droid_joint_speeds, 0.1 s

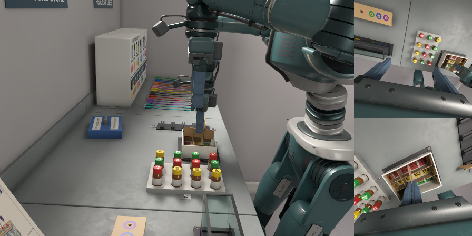R joints 92 13 -111 109 -95 70 -72, 343 4 75, 0 0 -100, -20 -98 0, 0. L joints 102 66 -88 120 -79 99 -125, 376 272 255, 0 0 -100, 0 -100 0, 110. Torso joints 468. Base. Camera 414 942 426, 0 -95 -32, -100 -2 5

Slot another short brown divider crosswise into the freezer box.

[0.00, -0.08, -0.04, -0.01, -0.08, 0.00, -0.30, 1.00, 0.00, 0.01, 0.00, 0.00, 0.00, 0.00, -0.01, 0.00, 0.000, 0.000, 0.000, 0.00]
